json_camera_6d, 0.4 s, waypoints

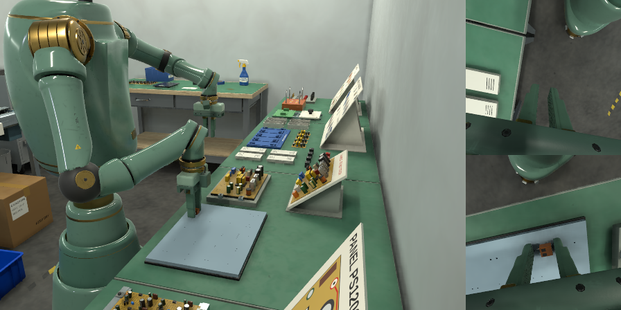R -106 151 1043, 0 95 32, 28 -31 91, 31. L -91 -83 1482, 0 95 33, -96 -9 27, 16. Base. Camera 1306, 0 -95 -32
{"right": {"position": [-0.106, 0.151, 1.043], "rotation": [-0.959, -0.090, 0.269, 0.284, -0.309, 0.908], "gripper": 0.031}, "left": {"position": [-0.091, -0.083, 1.482], "rotation": [-0.281, 0.314, -0.907, -0.960, -0.092, 0.265], "gripper": 0.016}, "base": [0.000, 0.000, 0.000]}

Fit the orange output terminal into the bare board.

{"right": {"position": [-0.106, 0.125, 1.034], "rotation": [-0.929, -0.117, 0.351, 0.370, -0.299, 0.880], "gripper": 0.031}, "left": {"position": [-0.091, -0.083, 1.482], "rotation": [-0.275, 0.315, -0.908, -0.961, -0.101, 0.256], "gripper": 0.016}, "base": [0.000, 0.000, 0.000]}
